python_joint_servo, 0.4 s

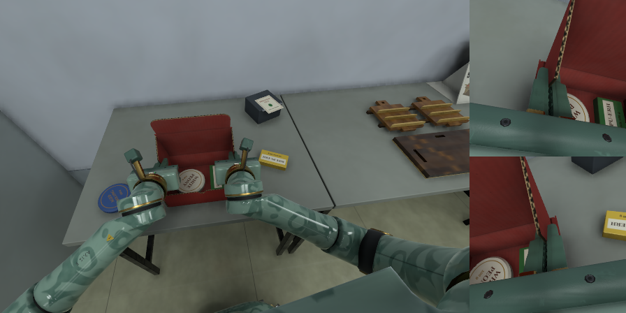R joints 25 19 -51 116 -1 -95 -89, 518 -117 873, 88 -13 -45, -15 -99 -1, 2. L joints 31 23 -53 113 5 -79 -101, 545 85 874, 88 -11 -46, -12 -99 1, 2. Torso joints 301. Base. Head -15 51. Camera 154 -20 1332, 61 -17 -77, -27 -96 0
right.servo_j([0.438, 0.334, -0.888, 2.022, -0.020, -1.663, -1.556])
right.gripper.move(0.002)
left.servo_j([0.543, 0.406, -0.923, 1.969, 0.088, -1.375, -1.763])
left.gripper.move(0.002)
torso.move(0.301)
base.move(0.000, 0.000, 0.000)
head.move(-0.270, 0.886)

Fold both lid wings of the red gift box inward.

right.servo_j([0.388, 0.386, -1.062, 1.861, -0.535, -1.488, -1.247])
right.gripper.move(0.000)
left.servo_j([0.418, 0.427, -1.014, 1.830, -0.581, -1.097, -1.433])
left.gripper.move(0.000)
head.move(-0.269, 0.885)
